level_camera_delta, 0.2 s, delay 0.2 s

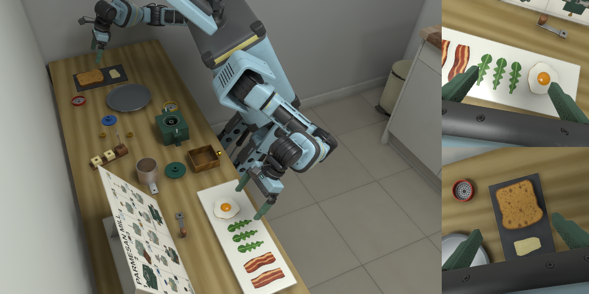R -566 999 1563, -38 91 -15, -37 0 93, 110. L 89 1001 737, -49 83 -25, -43 1 90, 110. Base. Camera 1137, 0 72 70, 100 0 0

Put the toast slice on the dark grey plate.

R459573491516492466500 L500500500 B500500500
